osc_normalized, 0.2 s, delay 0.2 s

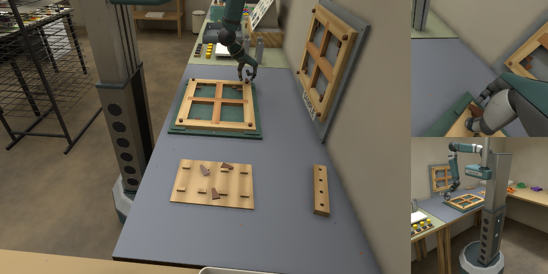R 461 136 851, -2 8 -100, 99 17 0, 21, tips 15 22 125, 15 72 126, 6 44 74. Base. Camera 370 -999 1366, -7 78 -62, 99 10 1

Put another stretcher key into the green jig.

[0.000, 0.000, 0.000, 0.000, 0.000, 0.000, 0.69, 0.000, -0.003, 0.002, 0.000, -0.006, -0.001, 0.000, 0.000, 0.004, 0.000, 0.000, 0.000]
